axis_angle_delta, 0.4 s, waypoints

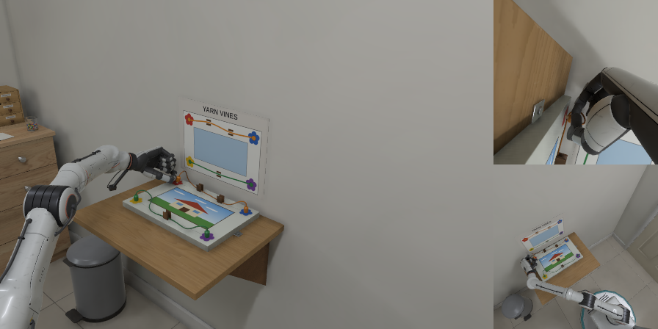R 865 342 42, 55 -70 -45, 80 59 5, 0, tips 24 58 152, 28 73 156, 9 62 97, -14 58 86, -31 57 78. Base. Camera -66 -666 690, 75 54 -39, 60 -80 4

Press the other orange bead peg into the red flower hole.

position: -0.1 0.1 -0.1; rotation: 0.74 0.65 0.19 4.1; gripper: 0.2; thumb: 0.0 -1.2 0.3; index: -0.2 1.3 0.0; middle: -0.1 0.0 0.6; ring: 0.0 -0.3 0.4; little: 0.0 0.0 0.3
base: 0.0 0.0 0.0
